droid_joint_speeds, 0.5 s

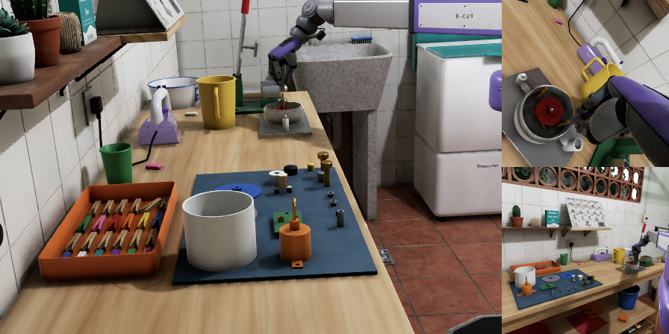R joints 77 89 240 33 -69 -71, 315 -735 136, -1 -9 -100, 97 -25 1, 5, tips 14 36 122, 24 56 121, 6 56 124, -8 29 65, -17 31 58. Torso joints 687. Base. Camera 1371 894 513, -47 -82 -32, -86 51 -6

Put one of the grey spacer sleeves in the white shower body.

[0.00, -0.03, -0.012, 0.05, 0.07, -0.06, 1.00, 0.002, 0.001, 0.001, 0.000, 0.000, 0.000, 0.000, 0.000, 0.000, 0.000, 0.000, 0.000, 0.001, -0.001, 0.003, 0.000, 0.000, 0.000, 0.000]
